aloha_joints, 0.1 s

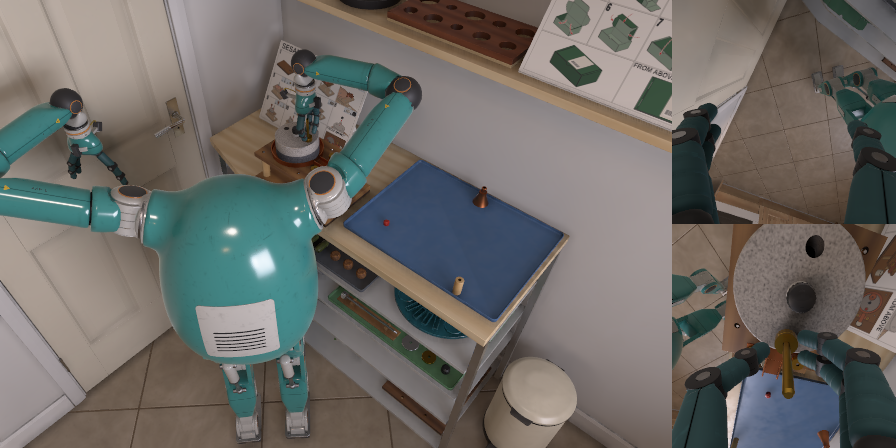R joints 115 74 -86 111 -66 89 -91, 407 -208 223, 0 0 -100, 87 -49 0, 28, tips 0 -23 145, 12 22 147, -12 22 146. L joints 80 121 -50 131 -57 94 -74, 251 378 239, 0 -1 -100, -35 -94 1, 126, tips 0 75 145, 12 -74 147, -12 -74 147. Torso joints 481. Base. Camera -903 -156 1198, 68 -7 -73, -11 -99 0
[1.400, 2.112, -0.867, 2.294, -0.995, 1.637, -1.296, 1.00, 0.000, 0.075, 0.145, 0.012, -0.074, 0.147, -0.012, -0.074, 0.147, 2.014, 1.293, -1.503, 1.934, -1.150, 1.550, -1.594, 0.22, 0.000, -0.023, 0.145, 0.012, 0.022, 0.147, -0.012, 0.022, 0.146, 0.481, 0.000, 0.000, 0.000]

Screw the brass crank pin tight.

[1.397, 2.107, -0.869, 2.293, -0.998, 1.637, -1.294, 1.00, 0.000, 0.075, 0.145, 0.012, -0.074, 0.147, -0.012, -0.074, 0.147, 1.972, 1.293, -1.472, 1.941, -1.170, 1.553, -1.867, 0.22, 0.000, -0.023, 0.145, 0.012, 0.022, 0.147, -0.012, 0.021, 0.147, 0.481, 0.000, 0.000, 0.000]
